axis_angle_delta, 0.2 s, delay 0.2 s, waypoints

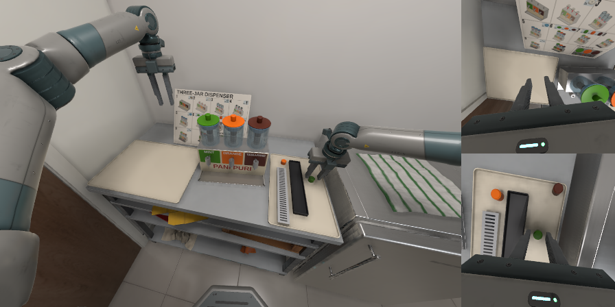R 599 -355 38, 17 -2 -99, -16 -99 0, 41. L 758 297 305, 0 0 -100, 11 -99 0, 34. Base. Head 2 42. Camera 140 2 581, 74 3 -67, 4 -100 0

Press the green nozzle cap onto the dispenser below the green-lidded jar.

right position: 0.0 0.0 -1.4; rotation: 0.79 0.61 0.07 0.2
left position: 0.0 0.0 0.0; rotation: 0.55 0.82 0.18 0.2
base: 0.0 0.0 0.0
